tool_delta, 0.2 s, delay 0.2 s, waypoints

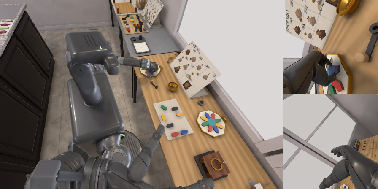R 90 258 45, 79 -3 61, 61 2 -79, 96, tips 15 -12 123, 21 106 124, 4 106 125, -13 107 122, -28 104 102. L 145 834 856, -12 87 47, -97 0 -24, 11, tips 15 -29 124, 16 -65 125, 7 -45 63, -10 -43 56, -22 -42 51. Base. Camera 1695, 5 82 58, 100 -6 0

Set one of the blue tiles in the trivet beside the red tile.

R500500500 L503499508500500501489t501490497i501511497m500501500r500500500l501501501 B500500500
